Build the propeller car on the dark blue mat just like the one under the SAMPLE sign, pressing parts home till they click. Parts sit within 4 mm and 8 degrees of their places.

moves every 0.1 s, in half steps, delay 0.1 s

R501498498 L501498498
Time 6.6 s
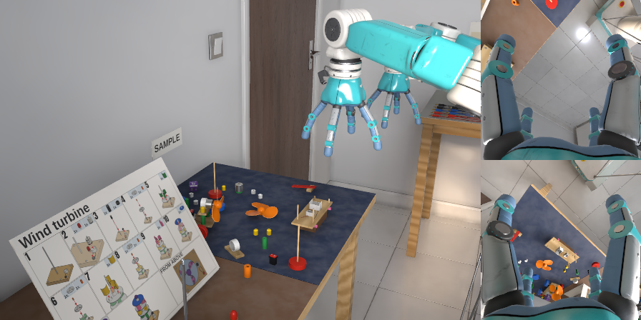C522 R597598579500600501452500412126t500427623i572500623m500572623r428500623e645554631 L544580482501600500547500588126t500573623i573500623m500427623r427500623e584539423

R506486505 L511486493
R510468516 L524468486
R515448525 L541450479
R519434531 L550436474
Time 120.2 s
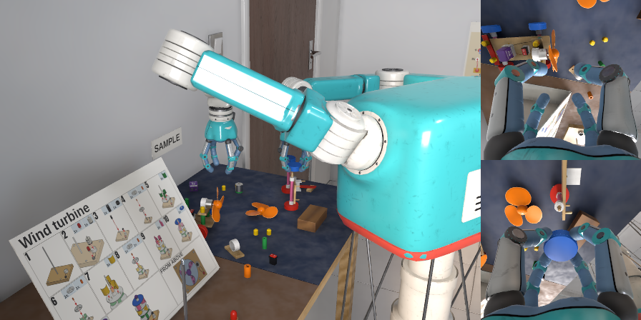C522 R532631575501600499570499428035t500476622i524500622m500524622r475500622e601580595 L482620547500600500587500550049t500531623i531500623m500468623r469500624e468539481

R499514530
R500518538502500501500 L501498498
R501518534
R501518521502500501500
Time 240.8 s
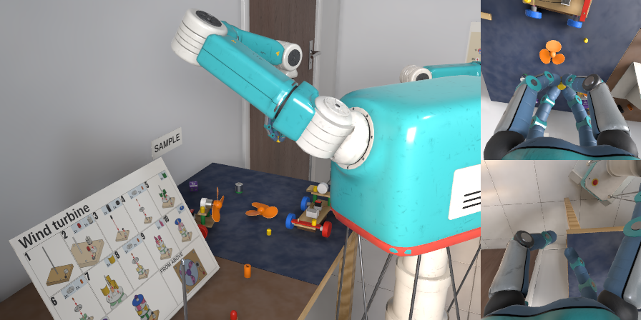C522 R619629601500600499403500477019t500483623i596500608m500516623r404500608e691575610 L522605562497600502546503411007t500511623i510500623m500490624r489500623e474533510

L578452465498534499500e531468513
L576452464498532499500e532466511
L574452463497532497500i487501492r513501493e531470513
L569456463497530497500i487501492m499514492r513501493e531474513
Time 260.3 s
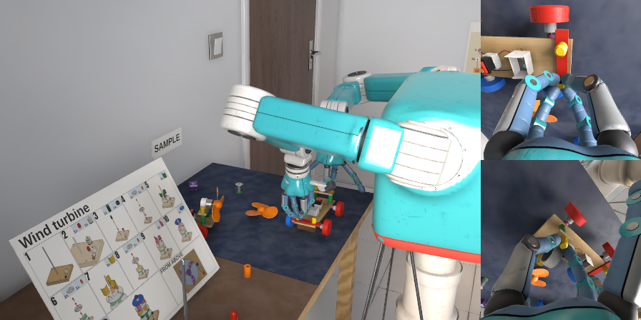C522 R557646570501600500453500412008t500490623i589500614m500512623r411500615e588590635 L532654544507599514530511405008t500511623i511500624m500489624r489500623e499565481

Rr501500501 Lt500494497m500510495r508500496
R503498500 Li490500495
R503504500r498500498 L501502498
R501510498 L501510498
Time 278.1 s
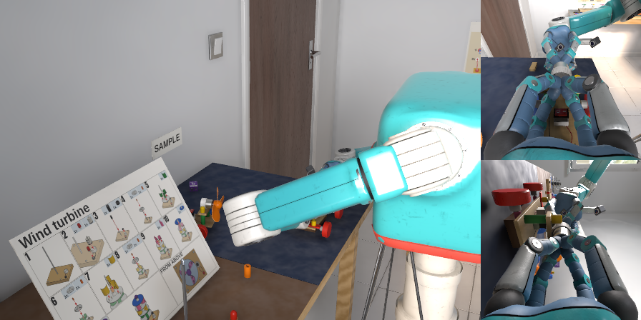C522 R556649579456499410436430532000t500494623i507500621m500505622r494500622e650632623 L550648567545512589566429476002t500508621i507500621m500492622r493500622e499611460

Rt500511494i488500493m500484491r516500491 Lt500491496m500516491
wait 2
R490496474 Lm500516491r516500491
R494496482 L508496512t500491496r517500491
R498496490 L506496505m500515491
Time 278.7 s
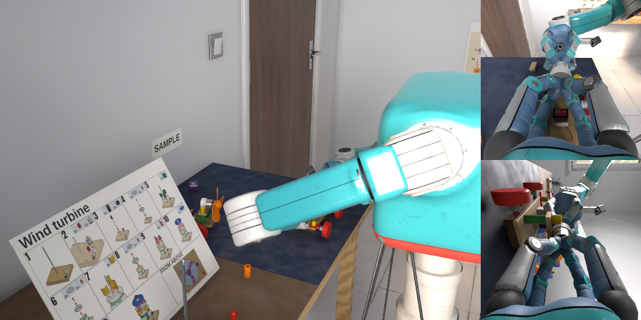C522 R556648579456499410437430532000t500495622i507500621m500505622r494500622e650632623 L550648567545512589567429477000t500506620i506500621m500494621r495500621e499611460

R502498501m500484490 L503494500i486500492m500517491
R505498509r516500490 L499494494
R505498509r513500492 L498496493t500490495r518500489
Rt500507496i491500495m500489494r506500496
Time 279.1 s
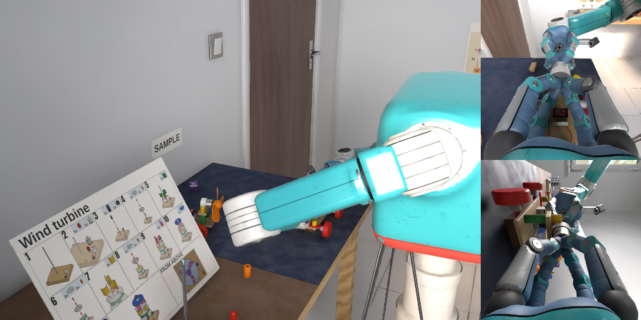C522 R556648580456499410437430532000t500495622i507500621m500505622r497500621e650632623 L550648567545512589566429476000t500507622i506500622m500494623r494500623e499611460

hold
Rr508500495 Li485500491
Rt500505497i493500496m500492495r506500496
Rt500502499i498500499m500497499r502500499
Rt500499500i501500500m500501500r499500500
Rt500498500i502500500m500502500r498500500 Lt500497498i494500497m500508496r509500495
R502498504t500497500i503500500m500503500r496500500 Lt500499499i497500499m500505497r506500497
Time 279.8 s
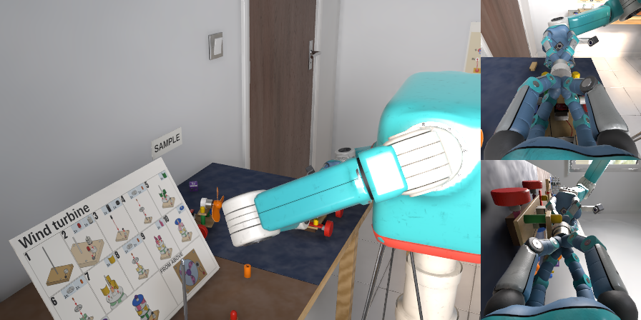C522 R557648581456499410437430532000t500494623i509500622m500506623r495500622e650632623 L550648566545512589566429476000t500506622i506500622m500494623r494500623e499610459

R510496519t500496500i504500500m500504500r495500500 Lm500505497r506500497
R517494540501500498500t500488500i513500501m500513500r487500501 Li497500498m500505497
R519490559506500489500t500482500i518500501m500518500r482500501e511464527
R514482565508502481500i513500501r484500501e507450539
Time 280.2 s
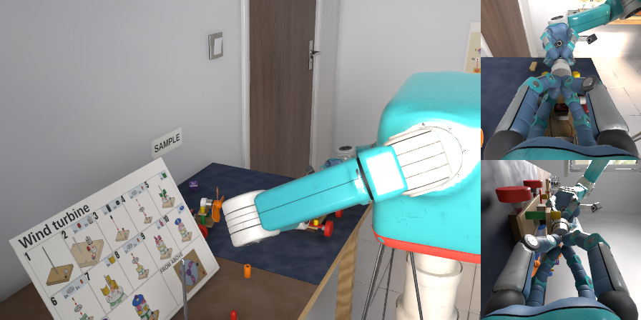C522 R558648585456499410436430532009t500488623i514500622m500511623r490500622e651630624 L550648566545512589566429476002t500508623i507500623m500492623r494500624e499610459

R495470535511502478500 Lr506500497
R477466497511502478500 Li496500498
R473472470509502479500
R478482467507502485500 Lm500505497
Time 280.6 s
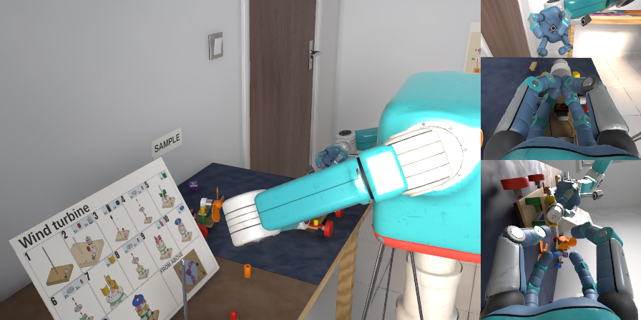C522 R557643592456512411426438528039t500474623i526500623m500526623r475500623e651620632 L550648566545512589566429476002t500508622i507500623m500492623r494500624e499610459

R489490478504500493500r499500500
hold
hold
hold
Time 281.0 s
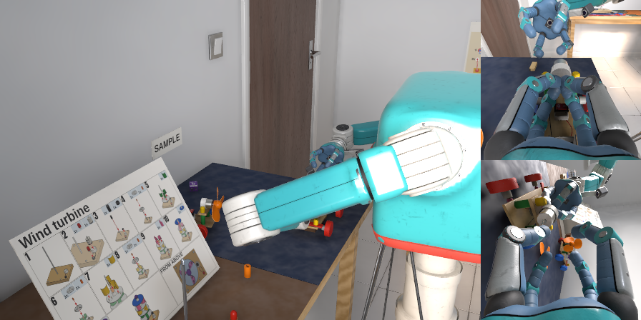C522 R554642588457519412422443526040t500473623i526500623m500526623r473500623e649618634 L550648566545512589566429476003t500508622i507500623m500492623r494500624e499610459

Rt500498501i504500501m500503501r496500501 Lr505500496
R501498498t500487504i516500503m500514503r482500504
Rt500470504i540500502m500530504r461500502
Rt500464501i555500492m500539500r446500492
Rt500468497i548500486m500534497r453500486 Lr506500497
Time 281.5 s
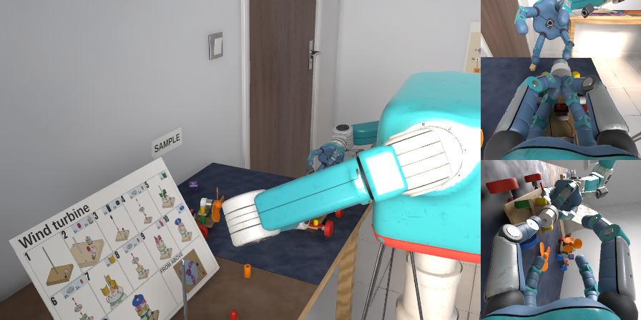C522 R554642588457518412422443526079t500453628i552500627m500546627r448500627e649618634 L550648566545512589566429476002t500508622i507500623m500492623r493500623e499610459

Rt500481496i529500487
Rt500491497i513500492m500509497
Ri510500492r490500492
hold
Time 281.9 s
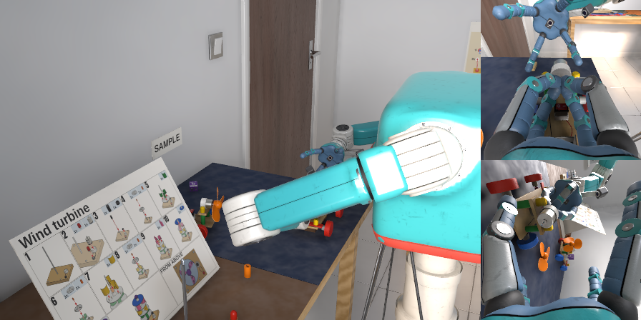C522 R554642588457518412422443526126t500428624i590500614m500572624r411500614e649618634 L550648566545512589566429476002t500508622i507500623m500492623r493500623e499610459

R497494500502502494500t500509500m500492500
R490486502506504487500t500512500m500488500r497500498 Lm500504497
R482476506511504480500t500511500
R476468507513506475500t500508499m500490499 Lr505500497
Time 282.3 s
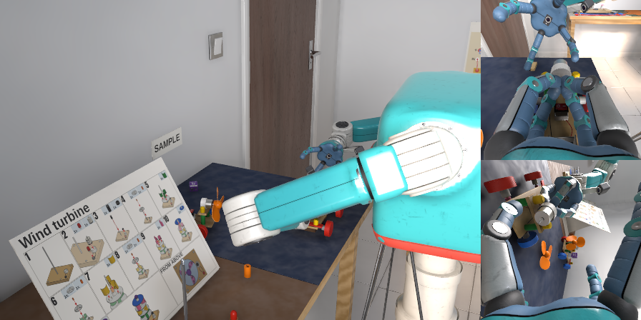C522 R553640588456524413419447526112t500437624i596500609m500563624r403500608e648616635 L550648566545512589566429476002t500508622i507500622m500492623r493500623e499610459

R472468508514508470500t500506499m500490499 Lt500498499
R468472507515510469500t500505500m500489500
R462480508517512467500t500506500m500488500
R458486504517514467500t500507500m500488498
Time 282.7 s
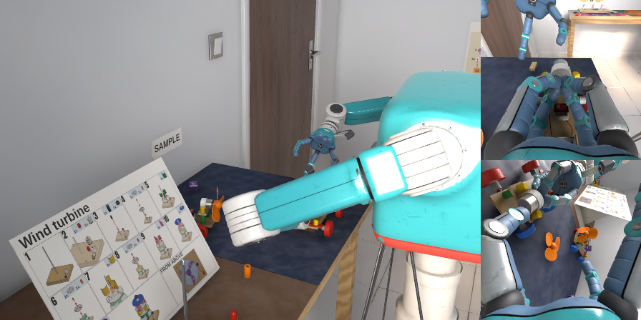C522 R546635590458543420411463527093t500445623i596500608m500551623r403500608e641604642 L550648566545512589566429476003t500508622i507500622m500492622r493500623e499610459

R456492503517514470500t500507500m500488495
R456494500517514470500t500507500m500488491
R456496497517516470500t500508499m500487490
R457496493517518470500t500508497m500489493
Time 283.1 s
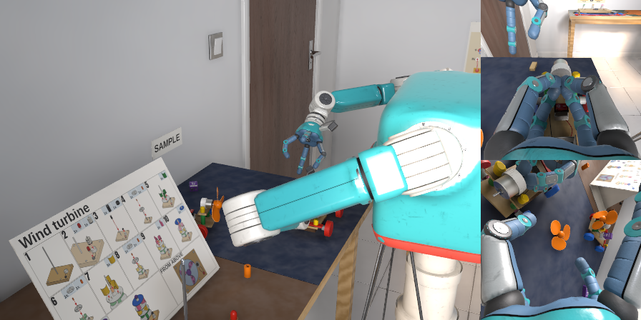C522 R537634591463562431408481533068t500454623i596500608m500535617r403500608e628596645 L550648566545512589566429476003t500508622i507500622m500492622r493500623e499610459

R458496489518518471500t500509494m500489496
R457494486520520472500t500511491m500491499 Li495500498
R460496483519520474500t500512491
R461502481517522476500t500510494
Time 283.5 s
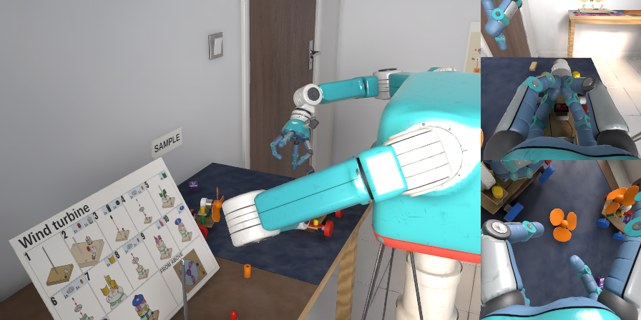C522 R527634589468578445410495544043t500467615i596500608m500523612r403500608e613590645 L550648566545512589566429476003t500508622i507500623m500492622r493500623e499610459

R465508479519522477500t500507497
R469512477521524478500t500505499
R473518476522524479500t500504500 Lm500505498
R476526475522524482500t500498500i500500501m500497498
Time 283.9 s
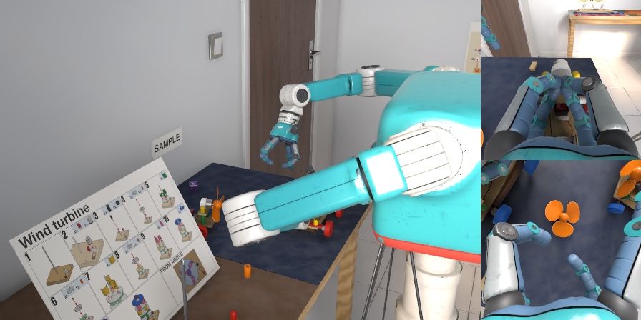C522 R519637586475589462419502559032t500476611i596500608m500521612r403500608e598587641 L550648566545512589566429476003t500508622i507500623m500492622r493500623e499610459

R479530475522526482500t500502500m500500499e439492468
R481532476522526482500m500501500e440494463
R481532476523526485500e441500459
R482532475523526485500e438504452
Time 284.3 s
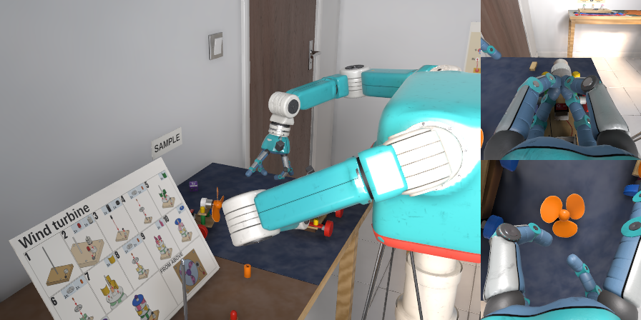C522 R515644581482597482432501573030t500478611i596500609m500521611r403500608e584585634 L550648566545512589566429476003t500508622i507500623m500492623r493500623e499610459

R482532475521526484500e439504448
R481530476521524484500
R484526479519520487500
R488520483516516490500
